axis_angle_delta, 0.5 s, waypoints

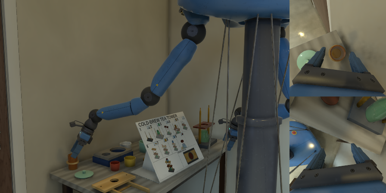R 329 -135 63, 40 13 -91, 88 -32 34, 83. L 323 772 86, -2 53 -85, 100 4 0, 76. Base. Camera -1050 735 531, 96 -24 -11, -25 -97 0

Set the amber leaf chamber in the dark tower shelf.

right position: 0.0 0.0 0.0
left position: -0.1 0.6 -2.2; rotation: 0.12 -0.92 -0.37 0.1
base: 0.0 0.0 0.0
